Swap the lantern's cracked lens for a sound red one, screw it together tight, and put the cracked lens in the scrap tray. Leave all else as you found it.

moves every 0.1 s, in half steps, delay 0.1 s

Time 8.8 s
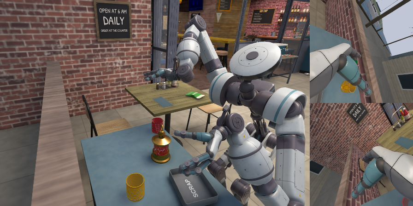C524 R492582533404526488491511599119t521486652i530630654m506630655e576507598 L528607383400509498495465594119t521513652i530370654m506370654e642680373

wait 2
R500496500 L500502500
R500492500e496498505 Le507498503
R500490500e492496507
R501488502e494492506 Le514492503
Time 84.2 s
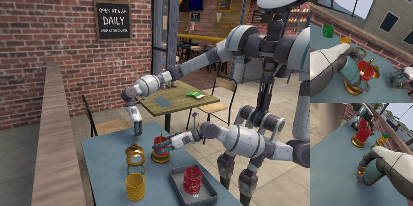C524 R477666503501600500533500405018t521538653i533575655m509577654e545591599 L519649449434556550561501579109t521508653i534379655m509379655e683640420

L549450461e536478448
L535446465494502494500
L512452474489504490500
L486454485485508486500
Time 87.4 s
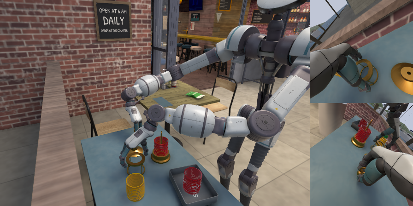C524 R477665503500600500533500405018t521538653i533575655m509577654e545591599 L482656429500600500581500559107t522505653i534378655m509379655e616600415

hold
Lt500499500i500501500m500502500
L500500500t500495500i500504500m500506500
L500502500t500492500i500507500m500509500
Lt500490500i500509500m500510500
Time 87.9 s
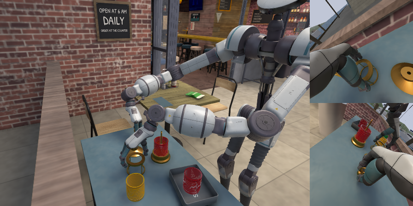C524 R477665503500600500533500405018t521538653i533575655m509577654e545591599 L482656429500600500581500559097t522501653i533383655m509384654e616600415

Lt500496500i500509500m500505500
Lt500501500i500503500m499500500
Lt500498500i500498500m500501500
Lt500493501i500499500m500502500
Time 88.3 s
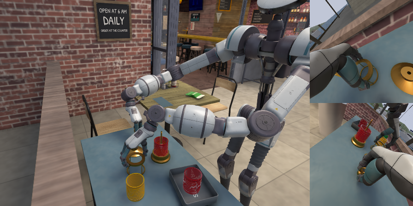C524 R477665503500600500533500405018t521538653i533575655m509577654e545591599 L482656429500600500581500559091t522499653i534388655m509388655e616600415

Lt500489501i500503500m500505500
Lt500489500
Lt500491500m500506499
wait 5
L502492499
L503480501
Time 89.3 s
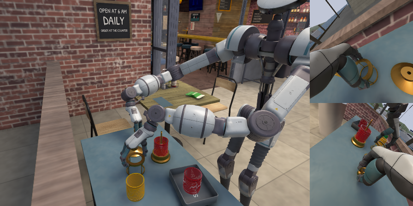C524 R477665503500600500533500405018t521538653i533575655m509577654e545591599 L482656429500600500581500559088t522496653i534387655m509388654e616600415

L500462500
L501446502e492478484
L508426505499502498500
L512412509499504498500
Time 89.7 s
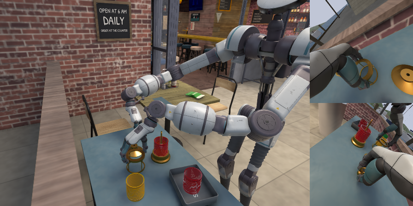C524 R477665503500600500533500405018t521538653i533575655m509577654e545591599 L482649429499600500581500559088t522496653i534387655m509388654e616598413

L523406519502508499500
L535406528502512499500e510480466
L548414537500516500500e516484465
L556422543499518498500e518490468
